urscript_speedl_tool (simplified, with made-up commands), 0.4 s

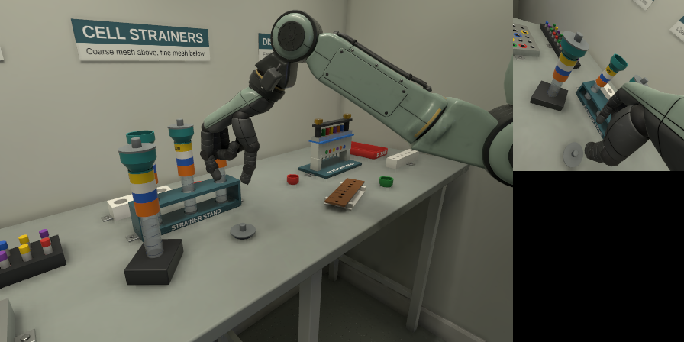R -55 182 513, 0 100 0, -93 0 37, 24, tips 19 26 149, 20 87 150, 8 52 89, -13 48 80. Base. Camera 320, -1 33 94, 100 3 0

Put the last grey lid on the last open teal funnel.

speedl(in_tool([-0.029, -0.025, 0.164, -0.01, 0.00, -0.02]), a=5)
rq_move(201)
set_thumb([0.000, 0.000, 0.000])
set_index([0.000, 0.000, 0.000])
set_middle([0.000, 0.000, 0.000])
set_ring([0.000, 0.000, 0.000])
set_base([0.000, 0.000, 0.000])
